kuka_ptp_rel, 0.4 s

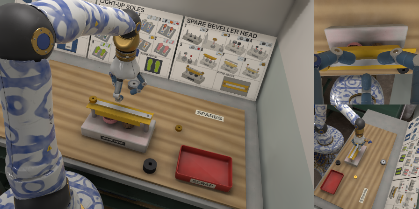R joints -35 11 -46 105 9 67 108, 456 -38 172, 1 0 -100, -53 -85 0, 40, tips 0 -28 132, 24 14 133, -24 14 133. Torso joints 488. Base. Camera -146 -237 721, 73 10 -67, 25 -96 13

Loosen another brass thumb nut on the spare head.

PTP_REL {A1 -11.87, A2 -4.10, A3 0.36, A4 4.49, A5 -3.50, A6 -1.81, A7 44.35}
GRIP(39.8)
